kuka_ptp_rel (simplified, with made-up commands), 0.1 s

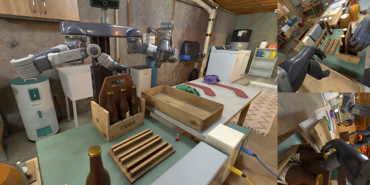R joints 52 76 -84 126 79 -55 -38, 374 -27 221, 47 14 -87, -20 98 5, 24, tips 13 26 124, 24 66 126, 7 65 125, -10 43 56, -22 42 51. L joints 54 80 -52 110 90 -91 20, 428 153 332, -10 -14 -98, -82 58 0, 45, tips 15 -17 124, 24 -76 125, 7 -77 125, -10 -40 66, -21 -39 59. Torso joints 590. Base. Camera 1034 -359 463, -78 51 -36, 53 85 3

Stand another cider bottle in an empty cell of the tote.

R: PTP_REL {A1 0.02, A2 0.00, A3 0.00, A4 0.08, A5 -0.06, A6 -0.01, A7 0.07}
R: GRIP(30.7)
R: SET_thumb({thumb_x 0.8, thumb_y -1.8, thumb_z -0.1})
R: SET_index({index_x 0.9, index_y 1.2, index_z 0.1})
R: SET_middle({middle_x 0.2, middle_y 1.1, middle_z 0.1})
L: PTP_REL {A1 0.04, A2 0.00, A3 0.03, A4 0.08, A5 0.03, A6 -0.02, A7 0.04}
L: GRIP(44.8)
